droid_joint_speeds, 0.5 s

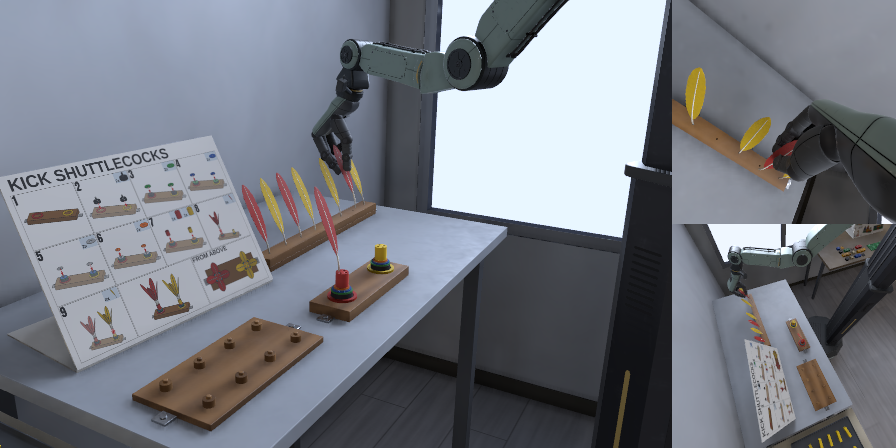R joints -8 36 60 6 -81 -21, 703 117 976, -32 -17 -93, 82 45 -37, 0, tips 20 44 148, 31 63 150, 8 61 150, -13 49 76. Torso joints 832. Base. Camera -632 945 1344, 81 -49 -31, -52 -85 1

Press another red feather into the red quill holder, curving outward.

[-0.06, -0.25, 0.72, 0.03, -0.47, -0.09, 1.00, 0.000, 0.000, 0.000, 0.000, 0.000, 0.000, 0.000, 0.000, 0.000, 0.000, 0.000, 0.000, 0.000, 0.000, 0.000, 0.000]
